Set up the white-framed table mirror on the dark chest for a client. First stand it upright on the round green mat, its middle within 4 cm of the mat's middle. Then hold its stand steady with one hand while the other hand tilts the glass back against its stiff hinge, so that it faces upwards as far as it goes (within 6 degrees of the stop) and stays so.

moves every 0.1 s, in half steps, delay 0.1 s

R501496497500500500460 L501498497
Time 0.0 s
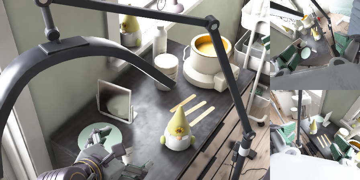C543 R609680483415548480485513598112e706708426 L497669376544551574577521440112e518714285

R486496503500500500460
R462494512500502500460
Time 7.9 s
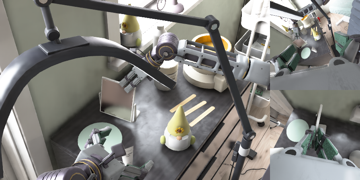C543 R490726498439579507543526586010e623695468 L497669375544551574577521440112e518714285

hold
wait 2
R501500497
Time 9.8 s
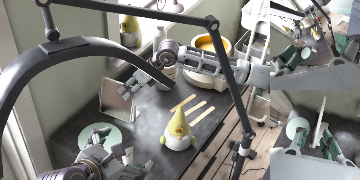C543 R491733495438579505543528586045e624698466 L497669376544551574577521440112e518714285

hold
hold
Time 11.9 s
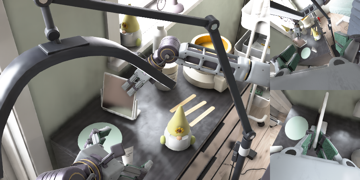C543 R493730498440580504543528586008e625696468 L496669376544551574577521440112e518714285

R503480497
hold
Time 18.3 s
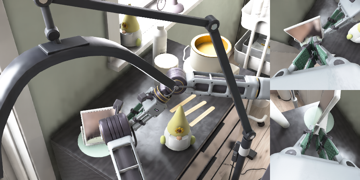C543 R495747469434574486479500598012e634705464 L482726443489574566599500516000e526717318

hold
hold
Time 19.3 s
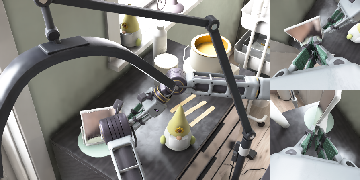C543 R495747469434574487480500598012e634705464 L482726443489574566599500516000e526717318

L496522555
L496522559
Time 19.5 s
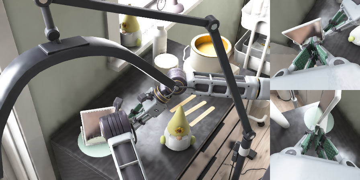C543 R495747469434574487480500598012e634705464 L481728448489574566599500517000e526716321

L494516553e493470545
L494508547e484466538
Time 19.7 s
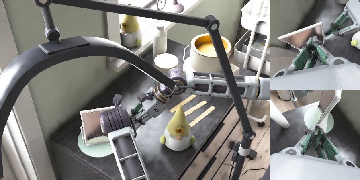C543 R495747469434574487480500598012e634705464 L481731455489575566599500517000e526713326

L493504539e484468533
L493506534
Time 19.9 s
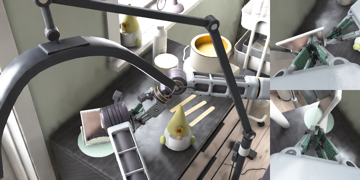C543 R495747469434574487480500598012e634705463 L480732460489575566599500517000e524710329

L493510532
L495512527
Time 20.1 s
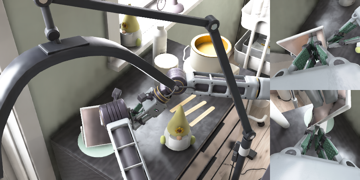C543 R495747469434574487480500598012e634705464 L479733464489575566599500517000e523708333

L498506513
hold
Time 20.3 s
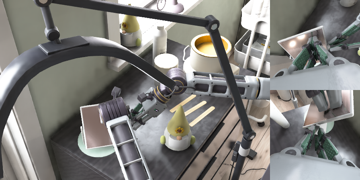C543 R495747469434574487480500598012e634705464 L478735467489575566599500517000e523706336

L499496498
hold
R501496496500500500540 L501494497
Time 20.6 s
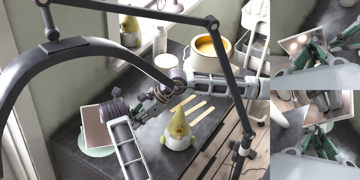C543 R495747469434574487480500598012e634705464 L478735467488574566599500517000e524705336

R501496496500500500540 L503482486
R501496497500500500540 L506466470
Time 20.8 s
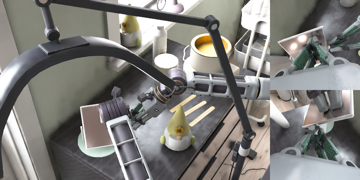C543 R495747469434574487480500598013e634705463 L478735467488574566599500517000e524705336

R499496498500500500534 L506446453
R503492497 L509436442500500500540
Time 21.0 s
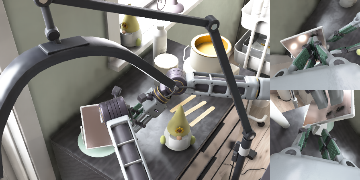C543 R495747469434574486480500598046e634705463 L479732464488574566599500517000e523706334

R513480500 L509430437500500500540e489510464
R525462504 L510432439500500500540e490508467
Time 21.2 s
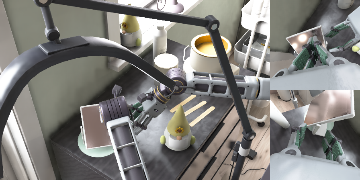C543 R495747469434574486480500598061e634705464 L480725459488574566598500517000e521708329

R534440507 L509444450499500498540e490504478
R538424505 L506460464499500498528
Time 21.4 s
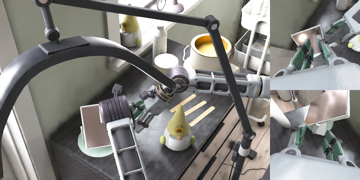C543 R497744469434574487480500598061e636704465 L481718452488574566598501517032e521709325

R536414506 L504478482
R534414505
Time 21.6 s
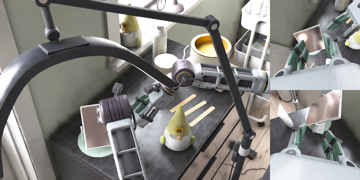C543 R501736470434574487480500598061e640702467 L482714449488574566598500518060e520710323

R525430504e509482512
R518448502502498499500e502490506
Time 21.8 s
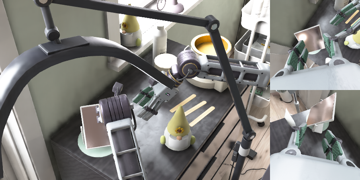C543 R505728471434574487480500598061e643699470 L482713448488574566598500517060e519710322

R508472499
R503488497
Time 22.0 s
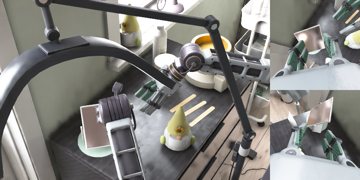C543 R507722471434574487480500598061e644697471 L482713448488574566598500517060e519710323

hold
hold
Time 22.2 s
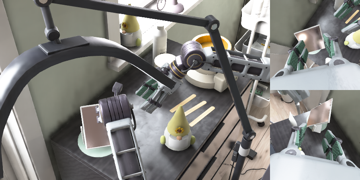C543 R507721471434574487479499598061e645697471 L482713448489574566598500517060e519710323

hold
hold
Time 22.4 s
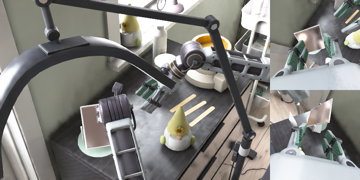C543 R507721471434574487479499598061e645697471 L482713448489574566598500517060e519710323

hold
hold
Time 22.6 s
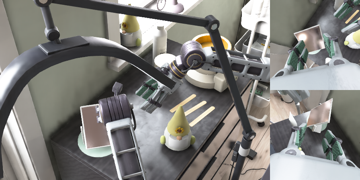C543 R507721471434574487479499598061e645697471 L482713448489574566598500517060e519710323

hold
hold
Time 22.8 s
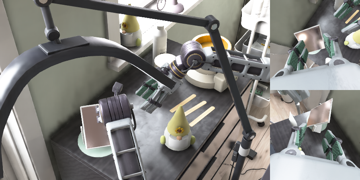C543 R507721471434574487479499598061e645697471 L482713448489574566598500517060e519710323

done
